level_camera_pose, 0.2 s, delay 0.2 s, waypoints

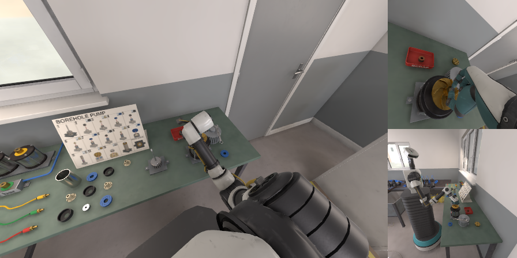R 37 545 489, -1 100 0, 16 1 99, 2, tips 19 36 106, 19 60 107, 7 45 63, -10 42 56, -22 42 51. Base. Head -35 45. Camera 717, 0 71 70, 100 0 0
R509636372499600500516501599002t500500500i500500500m500500500r500500500l500500500 B500500500 E500500

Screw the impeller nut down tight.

R510637373500600499494501600008t500497501i500505500m500499501r500499501l501499500
